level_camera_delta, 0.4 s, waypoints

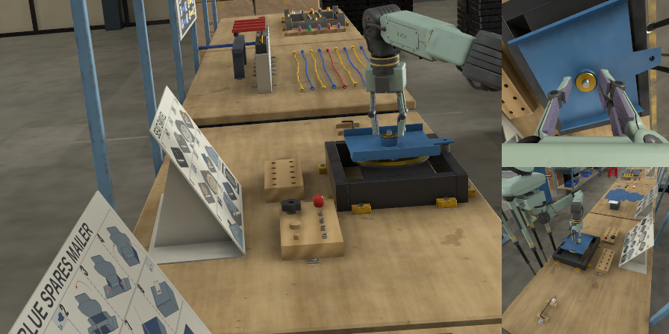R 275 481 1788, 3 100 9, 95 0 -32, 46. Base. Camera 614, -3 29 96, 100 9 0

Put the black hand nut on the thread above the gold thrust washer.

R470470470499478500510 B500500500
